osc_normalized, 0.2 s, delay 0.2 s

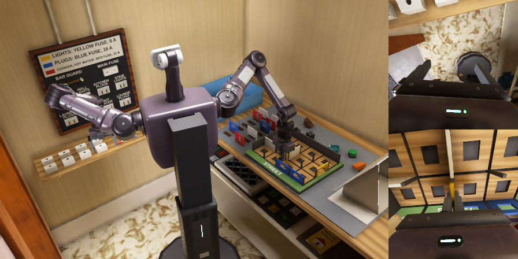R 75 -535 66, 0 0 -100, -96 -28 0, 5. L 443 351 150, 0 0 -100, 0 -100 0, 110. Base. Camera -1098 226 1189, 80 -20 -56, -30 -95 -8

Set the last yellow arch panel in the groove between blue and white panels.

[0.000, 0.000, 0.000, 0.000, 0.000, 0.000, 0.99, 0.000, 0.002, -0.001, 0.000, 0.000, 0.000, -1.00, 0.000, 0.000, 0.000]
